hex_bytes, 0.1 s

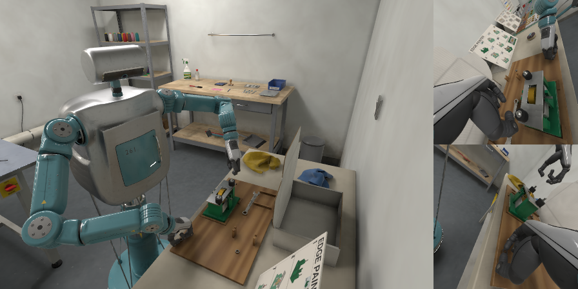R -139 715 630, 0 100 0, 73 0 68, 3, tips 17 33 107, 18 58 108, 6 44 74. L 57 561 854, 0 100 0, -30 0 95, 13, tips 17 -27 107, 18 -66 108, 6 -43 74. Base. Camera 721, -1 45 89, 100 2 0

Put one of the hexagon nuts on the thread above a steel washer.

800800800800800800FFF8018257E88007F17E98008007E6800800800800800800DE6800800800800800800800800800800800800
